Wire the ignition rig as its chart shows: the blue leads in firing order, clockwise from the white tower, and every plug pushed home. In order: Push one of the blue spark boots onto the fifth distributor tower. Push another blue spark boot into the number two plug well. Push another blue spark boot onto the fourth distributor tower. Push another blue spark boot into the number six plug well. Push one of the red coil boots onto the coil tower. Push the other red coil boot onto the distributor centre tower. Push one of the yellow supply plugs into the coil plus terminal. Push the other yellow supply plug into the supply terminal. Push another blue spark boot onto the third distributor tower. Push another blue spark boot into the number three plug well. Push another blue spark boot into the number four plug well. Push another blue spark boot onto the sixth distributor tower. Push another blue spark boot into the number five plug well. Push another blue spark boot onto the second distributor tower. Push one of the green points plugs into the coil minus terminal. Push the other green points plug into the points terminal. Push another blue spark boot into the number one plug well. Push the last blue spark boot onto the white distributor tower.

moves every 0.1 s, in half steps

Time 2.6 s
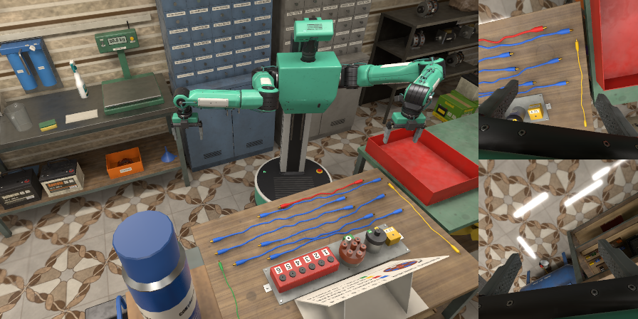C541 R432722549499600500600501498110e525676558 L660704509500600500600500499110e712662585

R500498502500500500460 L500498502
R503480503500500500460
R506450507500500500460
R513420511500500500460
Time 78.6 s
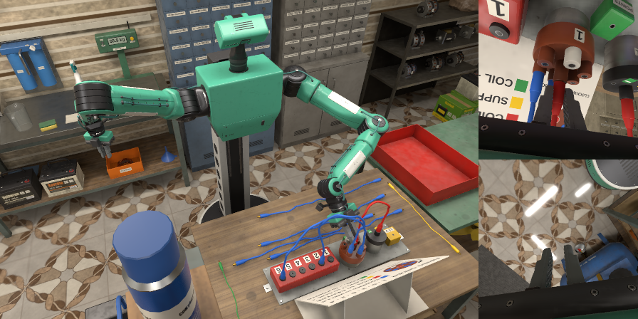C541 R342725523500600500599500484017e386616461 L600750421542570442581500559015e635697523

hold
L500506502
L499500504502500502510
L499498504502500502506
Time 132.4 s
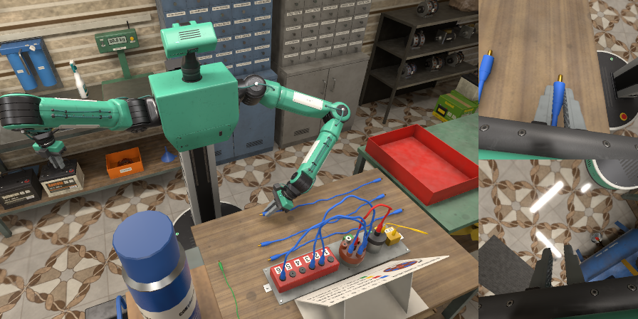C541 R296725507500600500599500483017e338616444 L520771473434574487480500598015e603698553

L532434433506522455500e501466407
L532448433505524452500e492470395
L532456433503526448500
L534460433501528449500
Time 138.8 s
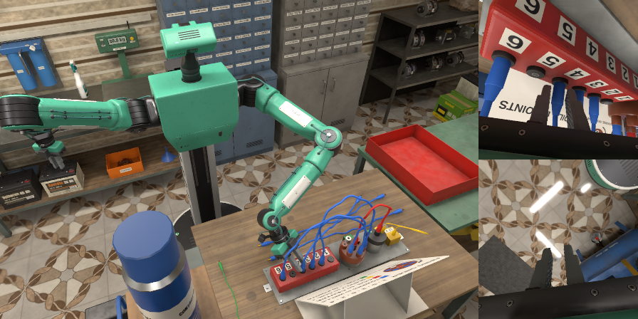C541 R295725507500600500599500483017e338616444 L549762402555571456563500578022e578685488

L496488509
L489476513
L474458522
L469442534500502500500e509472502
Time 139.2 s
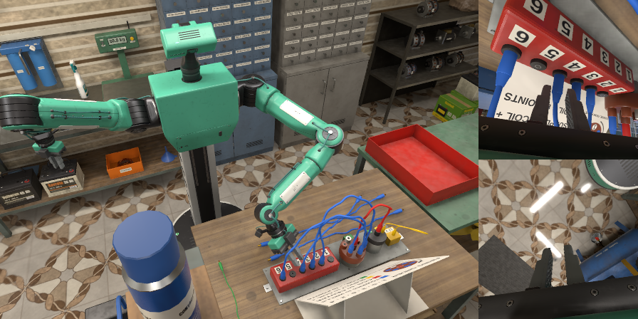C541 R295725507500600500599500483017e338616444 L547757405554571456563501578022e579683489

L492434547503504503500e527460520
L525436556508506508500e552452550
L554454568518518516500
L567472577526528525500
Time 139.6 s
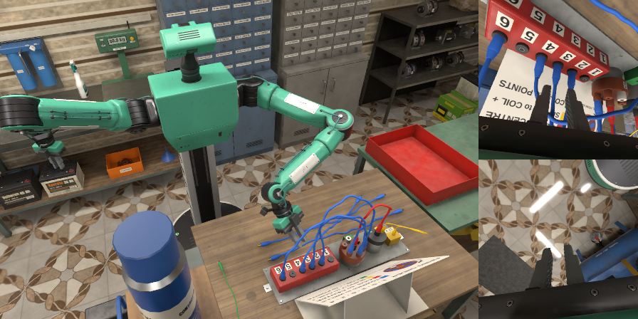C541 R295725507500600500599500483017e338616444 L549745416547577457568500573022e589674499

L568486575529534528500
L565494567531538526500e555472604
L562500564534538523500e541474591
Re502496500 L562504564535538521500e530480577
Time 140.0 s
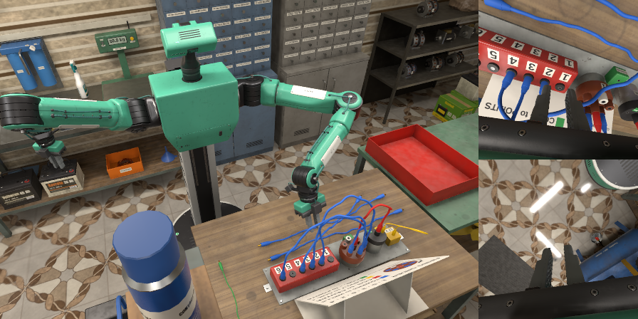C541 R295725507500600500599500483017e338616444 L564743432518594470587500550022e602668522

L565508567535538519500e523486565
L569510568537540516500
L569512568538540514500
L569514570539538510500
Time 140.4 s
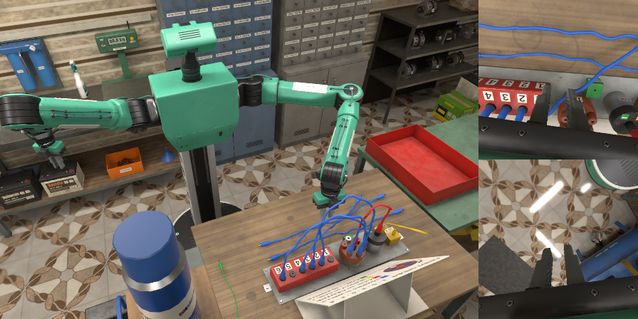C541 R296725507500600500599500483017e338616445 L578746446501600493597501523022e605666534

L567518571540538505500
L569520570540540503500
L569522568541540501500e499498486
L567526567540540497500
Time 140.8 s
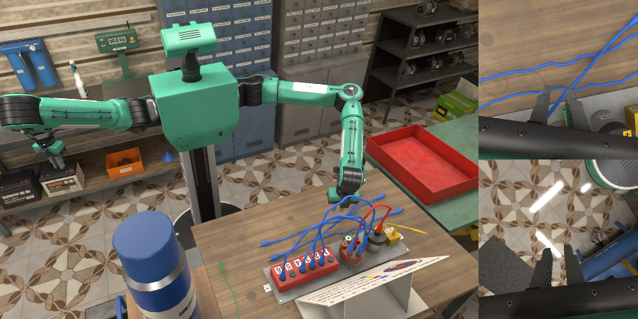C541 R296725507500600500599500483017e338616445 L593751461501597522600501495022e606666536

L564526563540538495500
L564526563541538491500
L561528562538540487500
L559530560538542485500
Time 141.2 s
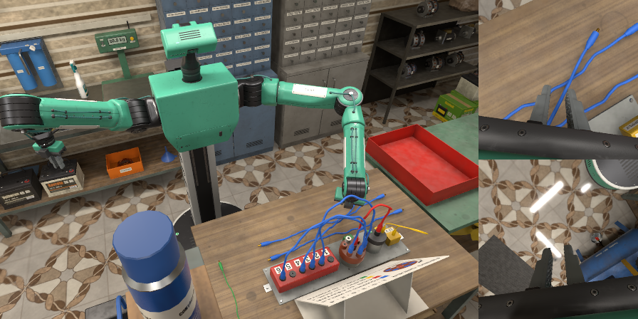C541 R296725507500600500599500483017e338616444 L606757474516587546594500467022e605668532

L559534560535542484500e493510479
L560536558531540483500e495506487
Re503502497 L558542557523536484500e499510494
L553544552516532488500e501518506
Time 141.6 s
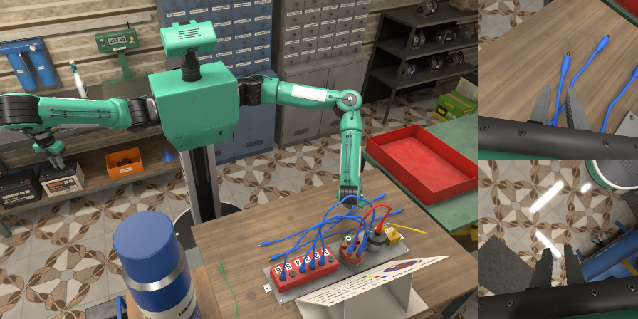C541 R295725507500600500599500483017e338616445 L618765486539573556582501442022e604670530

L542542542508522492500e503526514
L529538530e502530520
L514524517500504498500
hold
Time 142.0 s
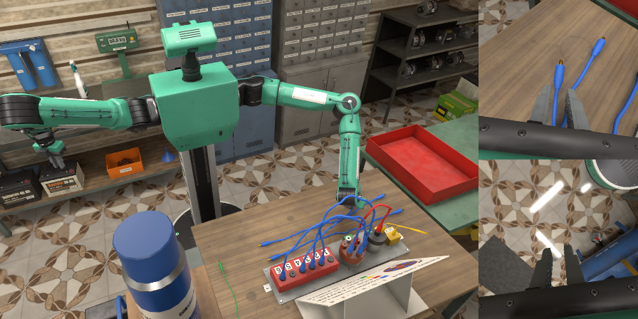C541 R296724507500600500599500483017e338616444 L624772491545571554577500436022e605675534

hold
hold
hold
hold
L517504523
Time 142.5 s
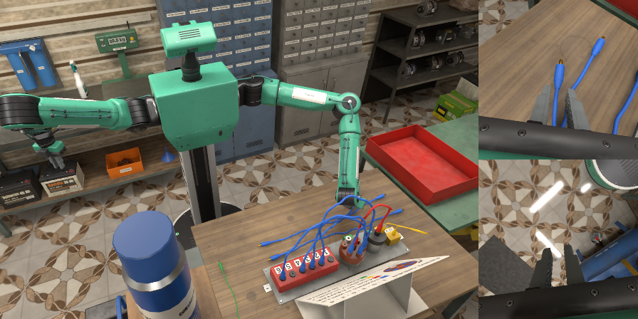C541 R296725507500600500599500483017e338616444 L624772491545571554577500436022e605675534

L532510540
L532518542
L526522531
L515522519
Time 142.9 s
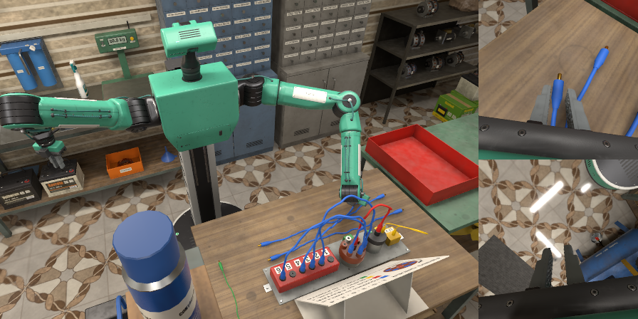C541 R296724507500600500599500483017e338616445 L630775498545571554577500436022e606676539

L509522512
L503516505
L501510504
L498508502
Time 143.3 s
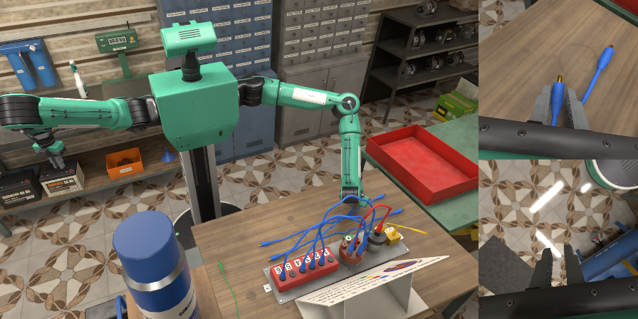C541 R296725507500600500599500483017e338616444 L631779500545571554577500436022e606678539

L498506502
L498506500
hold
L498506500500500502479
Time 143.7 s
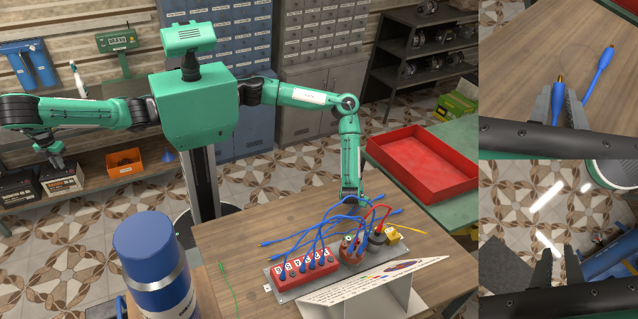C541 R295725507500600500599500483017e338616444 L631779500546570555577500436021e605678538

hold
hold
hold
hold
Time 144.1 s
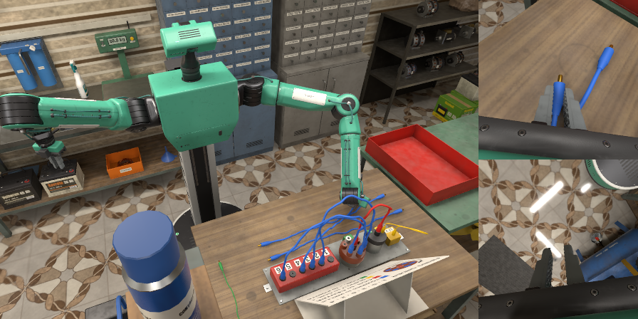C541 R295725507500600500599500483017e338616444 L631779500545570555577500436015e605678538

L498506502498500502500
hold
hold
L487480489497500503500
L475452471495498505500
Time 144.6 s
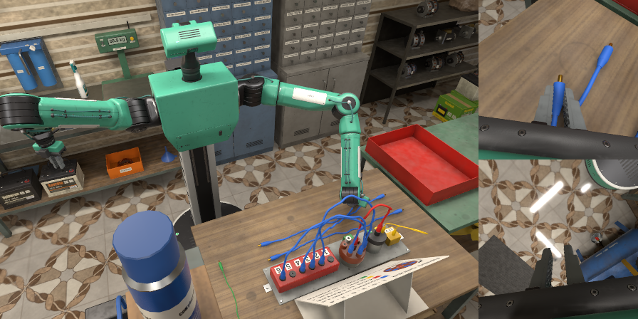C541 R296725507500600500599500483017e338616444 L630777498545572554577500436015e606677538

L460430443484492512500
L450426425472486523500e505464511
L447430420462484529500e506466517
L449438419456482531500e506472527
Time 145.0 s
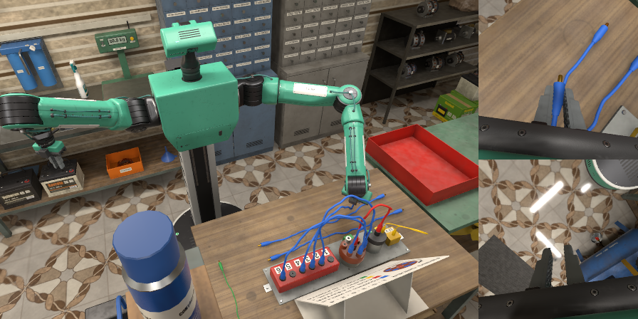C541 R295725507500600500599500483017e338616445 L620762482527588539583500444015e607670541

L451446419454480531500
L450446415451480530500
L452450415451480528500
L451452413449482526500
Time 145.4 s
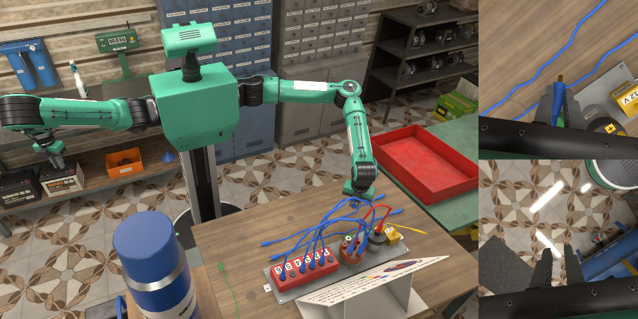C541 R296724507500600500599500483017e338616444 L611753466507599513589500455015e608668547

L451456411448482524500
L454460414448480522500
L459464417445480521500e502500516
L461468419445480519500
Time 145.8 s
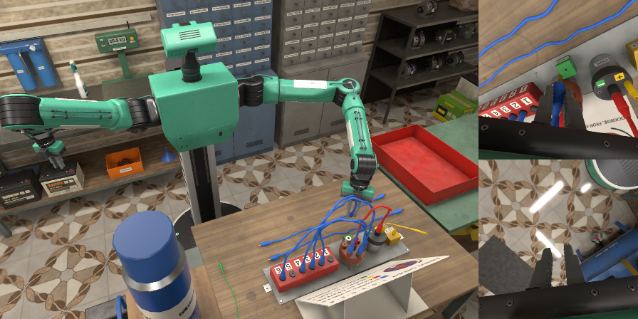C541 R296725507500600500599500483017e338616444 L601744448492597475595500468015e608668551

L464474422444482517500
L467484428446482514500
L471496429452484513500
L474508430457486510500
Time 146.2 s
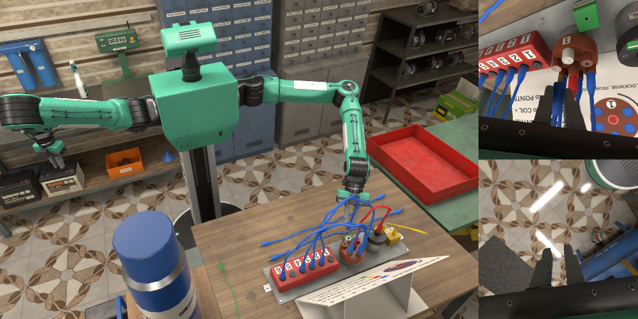C541 R296725507500600500599500483017e338616444 L594741429488577437598501481015e608671553

L480526447472490504500
L485540469
L493530487
hold
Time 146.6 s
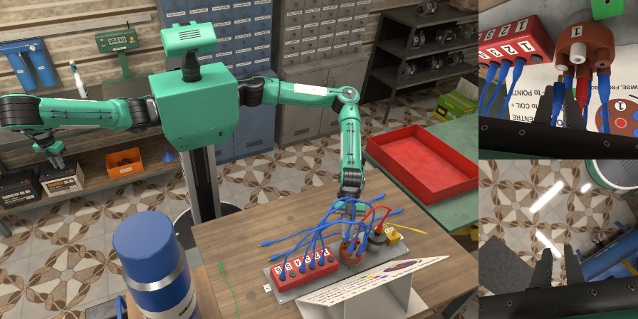C541 R296725507500600500599500483017e338616444 L591747423489571431599500484015e607676548

hold
hold
hold
hold
L498502500
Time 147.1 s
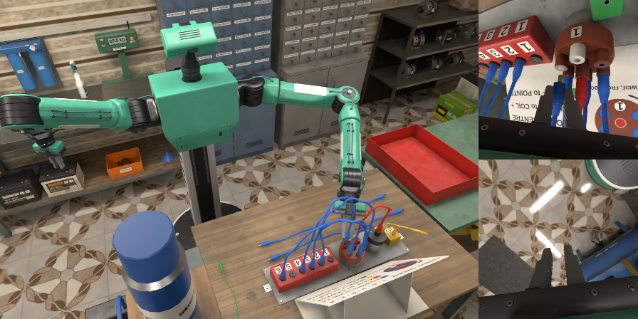C541 R296725507500600500599500483017e338616444 L592747423489571431599500485015e607676548

L498506500
L498508502
L498510502
L498510502
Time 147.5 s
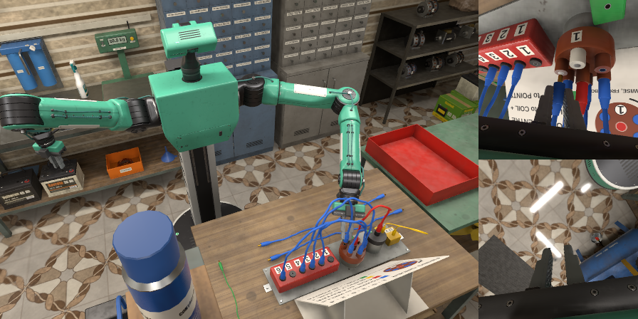C541 R296725507500600500599500483017e338616444 L591749423489571431599500485015e607676547

L500510500
L500508500
L498510502
L498512502500500500500
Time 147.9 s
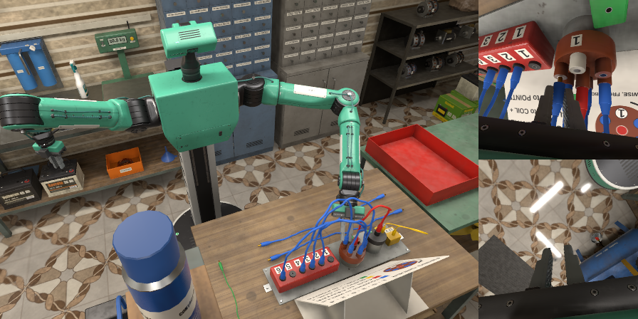C541 R295725507500600500599500483017e338616444 L591751423489571430599500485015e607677546

L498514502
L500516502
L500516502
L500518502e499498488
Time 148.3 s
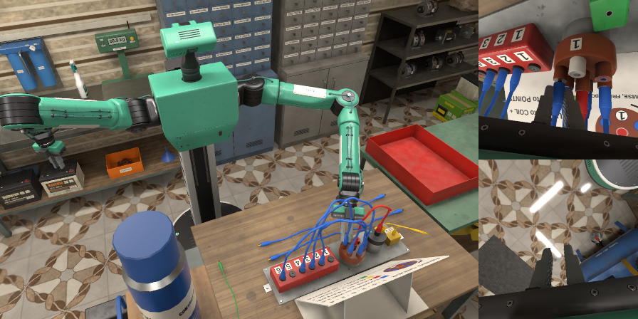C541 R295725507500600500599500483017e338616444 L591752423489570430599500484015e607678546

L500522500e499498486
L500524500e498506490
hold
hold
